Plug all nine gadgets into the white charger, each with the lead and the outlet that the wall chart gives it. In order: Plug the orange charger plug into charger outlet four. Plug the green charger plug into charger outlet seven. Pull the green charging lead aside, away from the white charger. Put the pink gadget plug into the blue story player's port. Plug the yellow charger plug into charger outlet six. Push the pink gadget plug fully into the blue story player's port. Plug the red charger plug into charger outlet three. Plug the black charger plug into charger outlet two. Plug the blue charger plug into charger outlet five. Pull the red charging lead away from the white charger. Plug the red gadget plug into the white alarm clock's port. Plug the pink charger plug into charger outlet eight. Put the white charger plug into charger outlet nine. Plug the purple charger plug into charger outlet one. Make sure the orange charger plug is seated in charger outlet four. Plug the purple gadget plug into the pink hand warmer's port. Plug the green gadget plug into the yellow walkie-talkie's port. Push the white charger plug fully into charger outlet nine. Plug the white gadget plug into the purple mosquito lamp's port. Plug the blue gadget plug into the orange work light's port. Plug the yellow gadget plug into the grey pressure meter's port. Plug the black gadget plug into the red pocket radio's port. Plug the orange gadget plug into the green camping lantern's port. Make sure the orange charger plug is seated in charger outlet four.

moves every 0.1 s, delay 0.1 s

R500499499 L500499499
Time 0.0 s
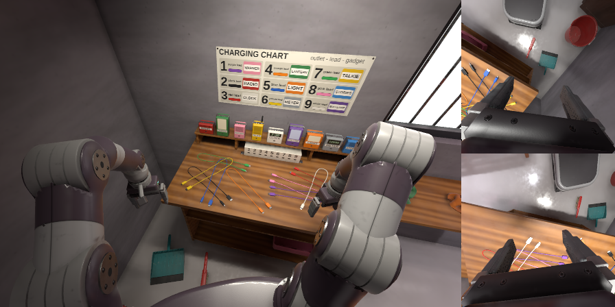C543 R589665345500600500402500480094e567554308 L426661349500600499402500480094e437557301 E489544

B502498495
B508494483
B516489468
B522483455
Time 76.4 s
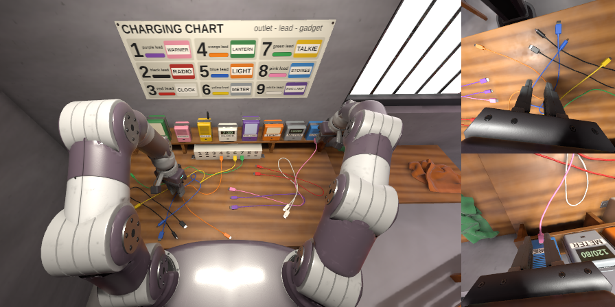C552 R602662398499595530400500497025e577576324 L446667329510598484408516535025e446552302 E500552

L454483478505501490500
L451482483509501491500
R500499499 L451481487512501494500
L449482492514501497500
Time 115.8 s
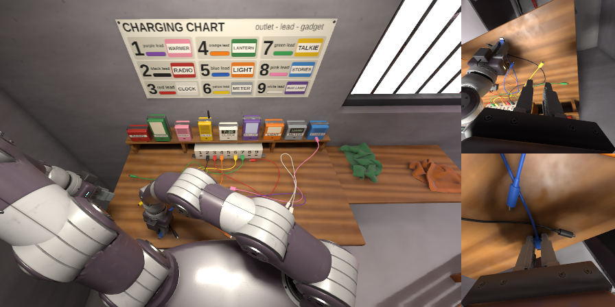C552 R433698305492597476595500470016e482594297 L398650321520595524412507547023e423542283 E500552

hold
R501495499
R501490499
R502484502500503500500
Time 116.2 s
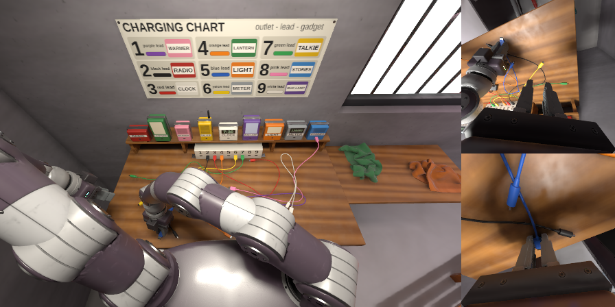C552 R433696305492597476595500470016e483592297 L398650321520595524412507547023e423542283 E500552

R502479506500507500500
R503478510500512500500
R504479513500516500500
R504479515499518500500
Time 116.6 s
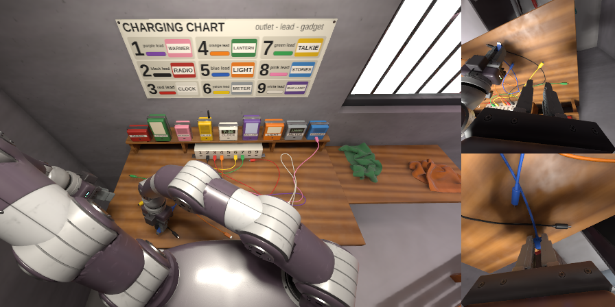C552 R434688308488597477590500456016e486584298 L398650321520595524412507547023e423542283 E500552

R504481515500518500500
R506483516500518500500
R509487516500518500500
R514492516500518500500
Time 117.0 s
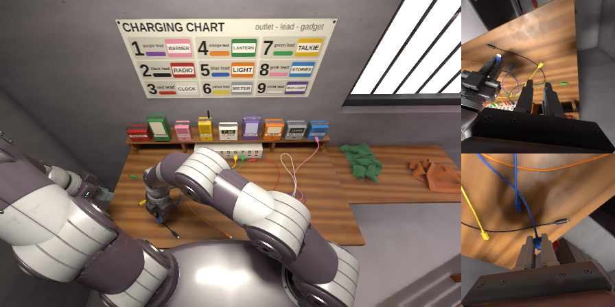C552 R436680316482596481574500433016e491577300 L398650321520595524412507547023e423542283 E500552

R517495517500518500500
R518498517500518500500
R519499518500518500500
R520499517500518499500
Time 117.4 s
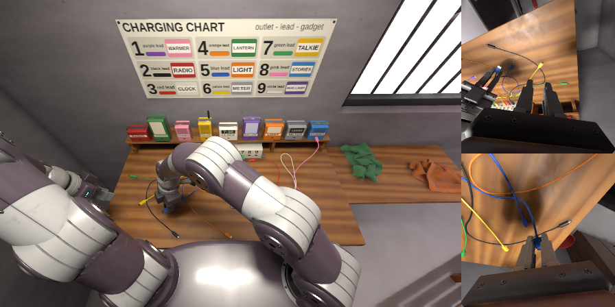C552 R443679324477596486552500415016e496573303 L398650321520595524412507547023e423542283 E500552

R520499517500518499500
R519499517501518500500
R519499517501518500500
R520499517500519500500
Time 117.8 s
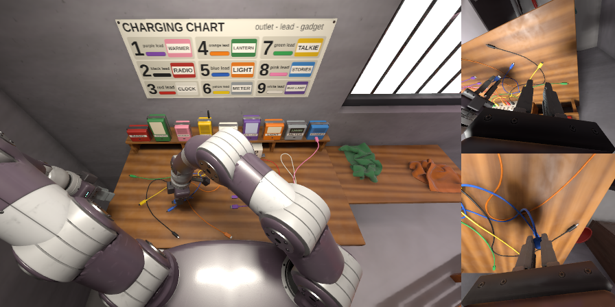C552 R451679332474596493526500403016e501571306 L398650321520595524412507547023e423542283 E500552

R520499517500519500500
R519499517501518500500
R518499517501518500500
R519500517500518500500
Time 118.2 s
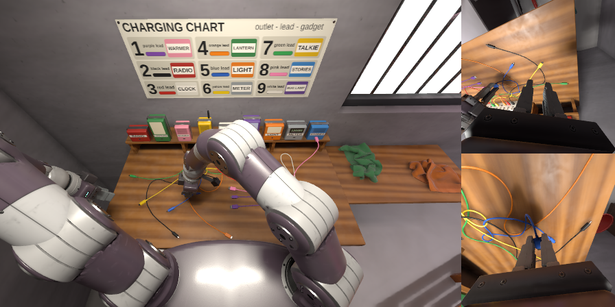C552 R459678340473596501498500400016e506569309 L398650321520595524412507547023e423542283 E500552

R520500517500518500500
R520499517500518500500
R519499518501518500500
R519499517501518499500
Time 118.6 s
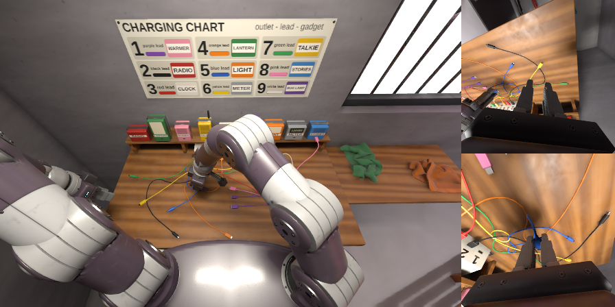C552 R467679349474596508470499405016e510568312 L398650321520595524412507547023e423542283 E500552

R519499517500518499500
R519499517500519500500
R519499517501519500500
R520499517501518500500
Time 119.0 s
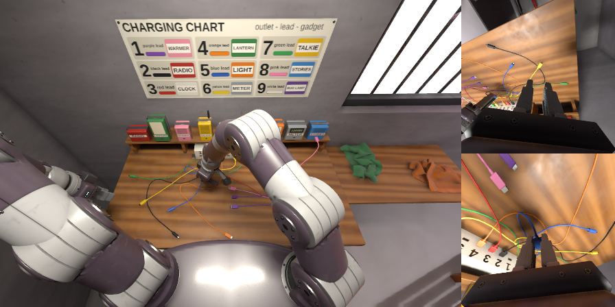C552 R475678357477596515444500417016e513567315 L398650321520595524412507547023e423542283 E500552

R520499517500518500500
R519499517501518500500
R519500517501518500500
R519499517500518500500
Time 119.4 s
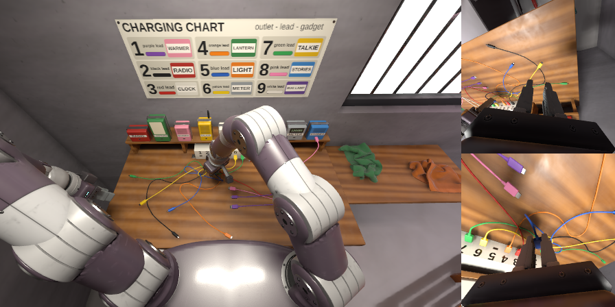C552 R484679365482596521423500436016e516568318 L398650321520595524412507547023e423542283 E500552

R520499517500519500500
R520499517501519500500
R518500517501518499500
R517504516501518499500
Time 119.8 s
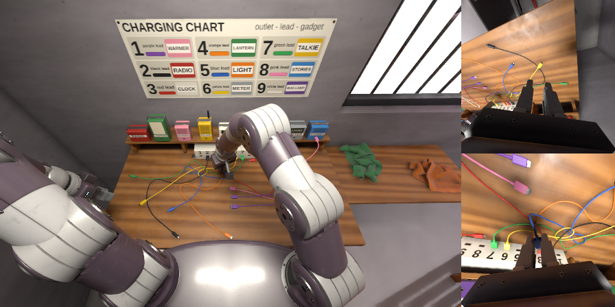C552 R492679373489596525408500461016e519569321 L398650321520595524412507547023e423542283 E500552

R514509513501518500500
R511515510501518500500
R508519509501517500500
R505519510500512500500
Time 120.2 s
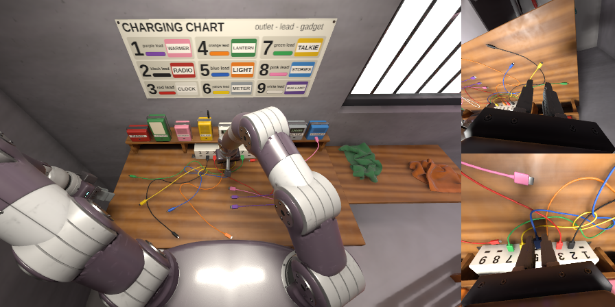C552 R497684379497596528401500487016e519576324 L398650321520595524412507547023e423542283 E500552

R503516512500507500500
R501511511501504500500
R501506508
R500502503
